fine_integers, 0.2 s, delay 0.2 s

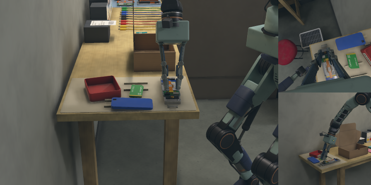R 578 64 63, 22 36 -91, 87 -50 1, 22. Camera 1170 873 524, -45 -77 -44, -86 51 -1
57830,6437,6298,-24920,-14432,-5588,2200

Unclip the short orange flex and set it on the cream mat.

56421,4068,4336,-24905,-14435,-5519,2201
